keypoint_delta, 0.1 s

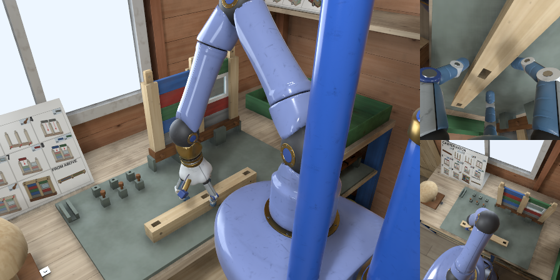R -45 683 805, 13 97 21, -65 -8 76, 77, tips 0 -47 146, 40 23 147, -40 24 147. Base. Camera 1519, -2 53 85, 100 3 0

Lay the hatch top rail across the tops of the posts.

R501513499499501501499500501t500500500i500501500m500500500
